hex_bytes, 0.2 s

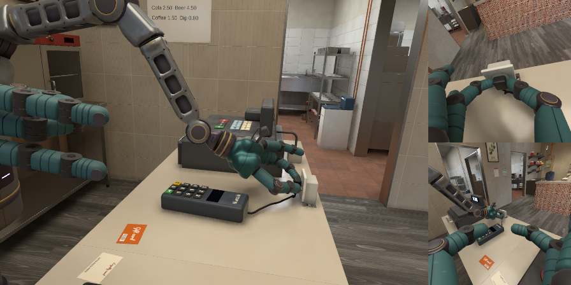R -228 97 489, 79 10 60, 59 10 -80, 54, tips 0 -42 214, 37 164 206, 0 40 217, -37 162 209. L 269 385 885, 89 45 -3, -18 29 -94, 31, tips 0 32 231, 37 -124 233, 0 -27 233, -37 -124 232. Camera 448, 1 29 96, 100 -3 0

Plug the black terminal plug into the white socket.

800802800800800800BBD80080080080080080080080080080080080081E80282D800800800EB3800800800800800800800800800800800800
